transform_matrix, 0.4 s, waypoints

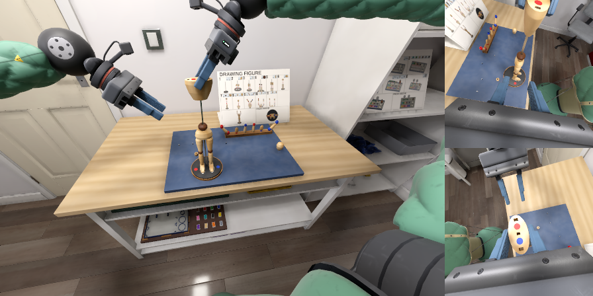R 566 -89 358, 7 57 -82, 99 -13 -1, 37. L 581 31 282, -10 -71 -70, -99 14 0, 40. Camera 141 -25 487, 73 -22 -65, -29 -96 0
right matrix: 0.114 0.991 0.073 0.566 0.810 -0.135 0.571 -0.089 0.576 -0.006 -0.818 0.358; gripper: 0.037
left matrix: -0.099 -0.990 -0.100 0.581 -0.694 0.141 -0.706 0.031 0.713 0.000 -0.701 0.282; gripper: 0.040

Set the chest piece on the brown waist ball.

right matrix: 0.115 0.991 0.072 0.566 0.815 -0.135 0.564 -0.089 0.568 -0.006 -0.823 0.354; gripper: 0.000
left matrix: -0.098 -0.991 -0.093 0.582 -0.700 0.135 -0.701 0.031 0.707 -0.004 -0.707 0.282
